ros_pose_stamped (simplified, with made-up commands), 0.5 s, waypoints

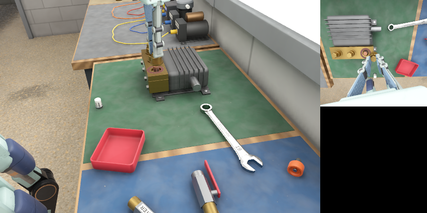R 506 -119 1012, 1 0 -100, -14 -99 0, 19. Base. Camera 200 -681 1275, 39 71 -58, 86 -51 -6
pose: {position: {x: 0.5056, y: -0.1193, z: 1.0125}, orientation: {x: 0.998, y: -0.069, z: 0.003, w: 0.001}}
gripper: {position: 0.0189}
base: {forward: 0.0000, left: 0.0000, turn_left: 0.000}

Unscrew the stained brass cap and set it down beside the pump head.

pose: {position: {x: 0.4819, y: -0.1725, z: 0.9338}, orientation: {x: 0.986, y: -0.169, z: 0.001, w: 0.001}}
gripper: {position: 0.0000}
base: {forward: 0.0001, left: 0.0000, turn_left: 0.000}
